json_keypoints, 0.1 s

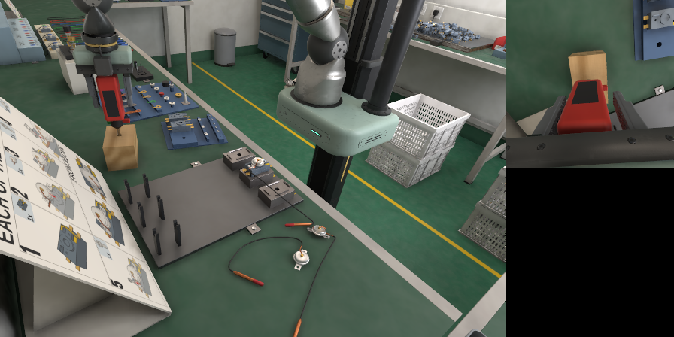R 623 -104 162, 0 0 -100, -94 34 0, 62. Base. Camera 772 632 503, -50 -63 -60, -82 57 8
{"arm": {"points": [623.2, -104.7, 281.7, 661.4, -118.2, 161.6, 584.5, -90.1, 161.9]}, "base": [0.0, 0.0, 0.000]}

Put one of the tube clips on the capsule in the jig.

{"arm": {"points": [622.5, -104.3, 305.7, 660.7, -117.8, 185.5, 583.8, -89.7, 185.8]}}
